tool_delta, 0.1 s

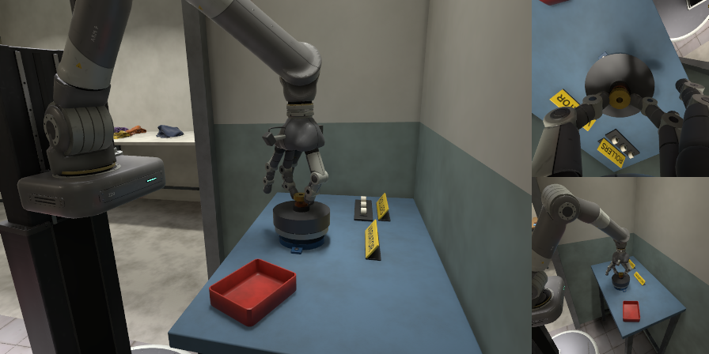R 73 240 744, 0 100 0, -58 0 82, 28, tips 0 -28 176, 30 94 176, 0 23 178, -30 95 176. Base. Camera 361, -1 26 97, 100 4 0

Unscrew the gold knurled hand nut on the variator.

R500500500500500534504t500497500i500500500m500502500r500501499 B500500500
